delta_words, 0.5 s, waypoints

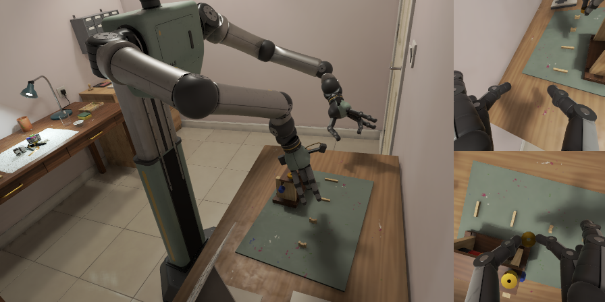R 185 636 806, 34 94 -6, -19 1 -98, 22, tips 0 -22 144, 23 87 140, 0 18 146, -23 88 140. L 393 616 1060, 7 57 -82, -94 30 13, 62, tips 0 40 145, 23 -102 129, 0 -39 146, -23 -96 134. Base. Camera 762, -7 51 86, 99 15 0

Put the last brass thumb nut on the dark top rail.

R right 3 up 34 away 123 ccw 13 close 16t500504499i500499500m500494498r500500500 L up 1 open 1t500501500i500500500r500495495 B500500500
